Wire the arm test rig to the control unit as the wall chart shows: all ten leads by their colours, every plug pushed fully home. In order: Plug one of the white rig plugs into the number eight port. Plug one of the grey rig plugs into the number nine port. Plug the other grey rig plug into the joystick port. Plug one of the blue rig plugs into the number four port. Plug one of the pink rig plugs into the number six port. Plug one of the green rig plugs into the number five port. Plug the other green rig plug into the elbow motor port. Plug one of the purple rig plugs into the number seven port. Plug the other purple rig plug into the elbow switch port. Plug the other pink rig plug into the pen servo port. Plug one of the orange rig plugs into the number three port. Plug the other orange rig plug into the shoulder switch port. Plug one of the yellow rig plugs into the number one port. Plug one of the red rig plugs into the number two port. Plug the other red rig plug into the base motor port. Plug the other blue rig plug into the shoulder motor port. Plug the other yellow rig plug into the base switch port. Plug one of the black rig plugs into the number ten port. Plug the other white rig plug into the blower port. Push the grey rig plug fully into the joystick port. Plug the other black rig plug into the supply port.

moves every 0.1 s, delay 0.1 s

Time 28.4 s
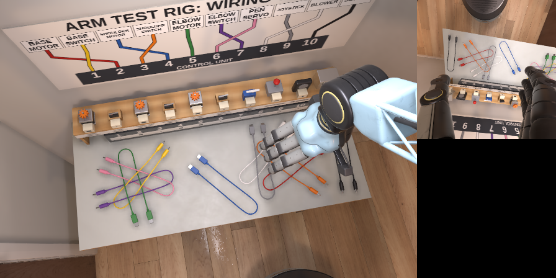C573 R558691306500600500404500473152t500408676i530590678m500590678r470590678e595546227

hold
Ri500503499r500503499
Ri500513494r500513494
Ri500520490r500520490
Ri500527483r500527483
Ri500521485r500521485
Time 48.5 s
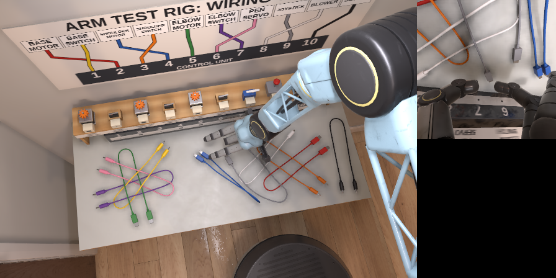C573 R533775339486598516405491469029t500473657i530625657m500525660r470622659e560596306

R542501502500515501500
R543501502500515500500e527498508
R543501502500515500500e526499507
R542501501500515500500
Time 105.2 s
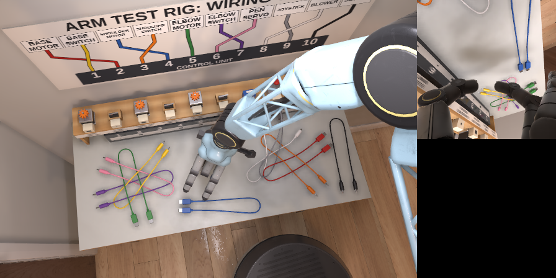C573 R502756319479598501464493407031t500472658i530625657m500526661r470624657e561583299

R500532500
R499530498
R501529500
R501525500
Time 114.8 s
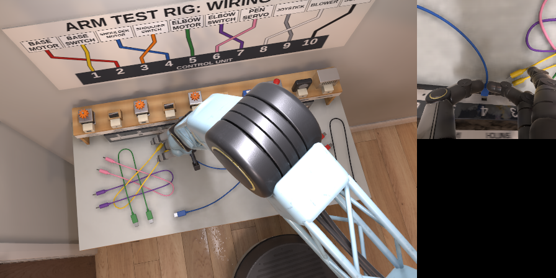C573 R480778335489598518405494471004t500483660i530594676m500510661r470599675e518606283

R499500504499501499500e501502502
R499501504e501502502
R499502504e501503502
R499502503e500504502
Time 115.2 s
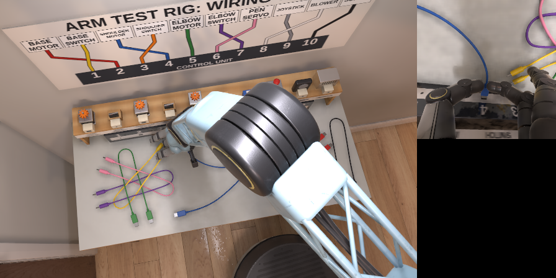C573 R480779336490598517404495471004t500483660i530594676m500510661r470599675e518608284

R499502504e500503502
R499501505e501502502
R500500505e502502503
R500499504e502500502
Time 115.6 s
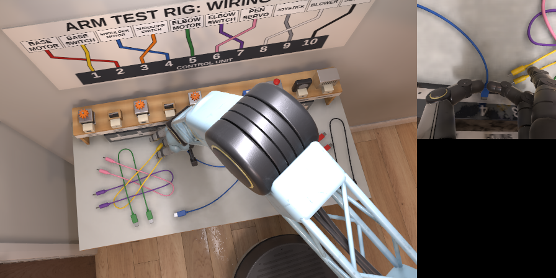C573 R479780337490598516404495471004t500483659i530594676m500511661r470599675e518609285

Re501500501
hold
hold
hold
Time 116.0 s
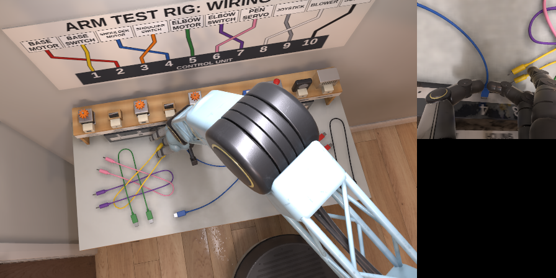C573 R479779338490598517404495471004t500483659i530594676m500511661r470599675e519609285

R499499504
R498499506500500499500
R497499507
R497499508501500499500
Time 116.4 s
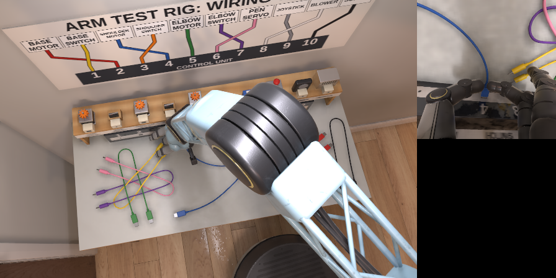C573 R479779338491598516404496471004t500483659i530594676m500511661r470599675e518609285

R497499510
R497499511
R497499510
R496499512
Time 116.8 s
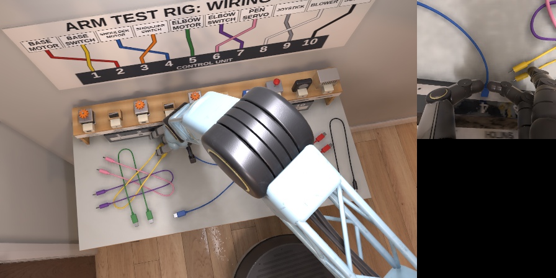C573 R479779339492598517404497472004t500483659i530594676m500511661r470599675e517610284

R496500512
hold
hold
R498500506500500500500t500510494m500485491
R500500501t500502499m500497499
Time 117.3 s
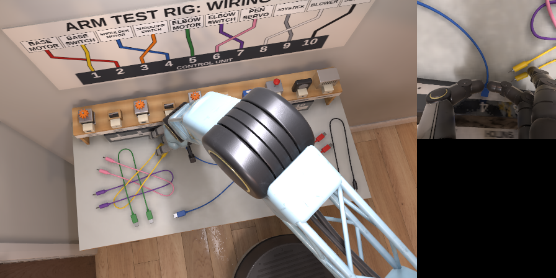C573 R479779340492598517404497471004t500483659i530594676m500511661r470599675e517610284

R500500500t500499500m500501500
R501499499
R502491495t500498500m500501500
R502480490500501500500t500499500
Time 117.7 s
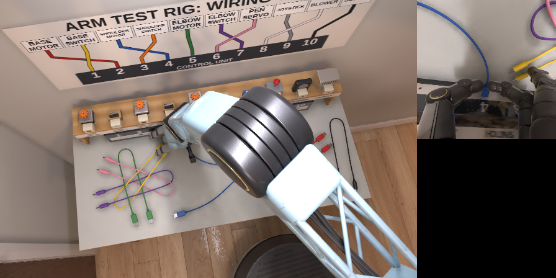C573 R479779339492598517404497472006t500483659i530594676m500512661r470599675e517610284

R500466485500502500500t500497500i500507497m500504500r500506497
R499456482500504501500t500495499i500518490m500507499r500514491
R498451481499505501500t500492499i500520489m500509499r500514491
R494451480499506501500t500491499i500519487m500510500r500512491e503459471
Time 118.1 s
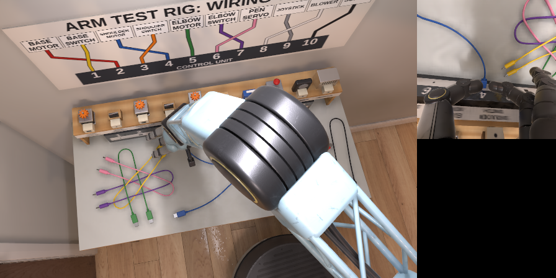C573 R479766334491598517403496475012t500480659i530602673m500515661r470605672e518596277

R481462481500509502500t500494500i500513490m500508500r500513490e494472468
R468479482500512503500t500497500i500508493r500510492e484490469
R466506488499511503500t500499500i500505496e476513480
R471527494500508502500r500502498e474529492
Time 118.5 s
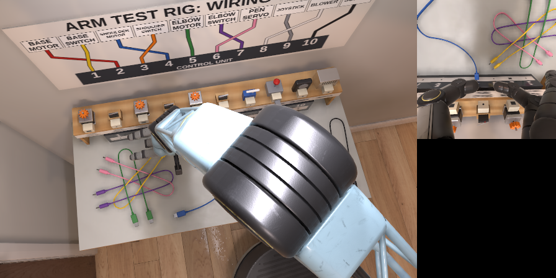C573 R471750325490598518401492488029t500472658i530622659m500525660r470623659e517584265

R482536498500504501500e480532501
R492535500r500503498
R499533500r500503497
R501533500501500501500r500502498
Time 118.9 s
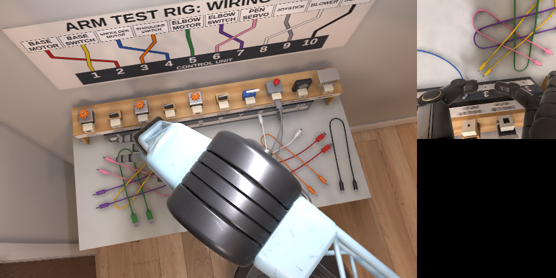C573 R462763324490598518401490496031t500472658i530624657m500526660r470623659e508597264

R500530500
R500525499
R501514500
hold
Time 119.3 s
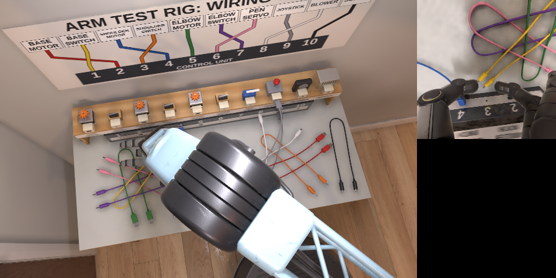C573 R462776323489598519401490496031t500472658i530624657m500526660r470625657e505607267

R501500500
hold
R500502500
R500508503499498500500
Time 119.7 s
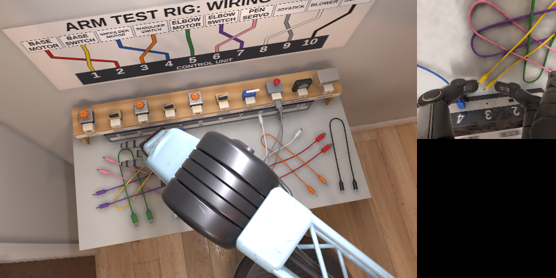C573 R463777324489598519401490495031t500472658i530624657m500526660r470625657e505608268

R500515506499496500500t500502500m500499500
R501518506500496500500t500502499i500499501m500497499r500498501
R500516504t500501500i500501500m500499500r500499500
R500513501500499501500r500501500
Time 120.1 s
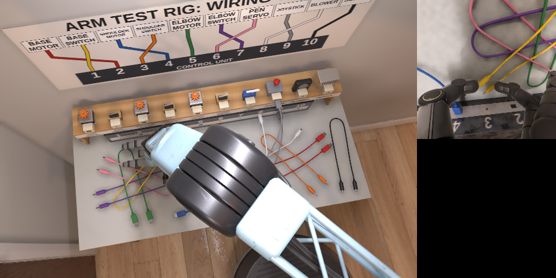C573 R463783326489598518401490491029t500473658i530624657m500525660r470624657e505613271

R500510500
hold
R500503500
Rt500501501m500497500
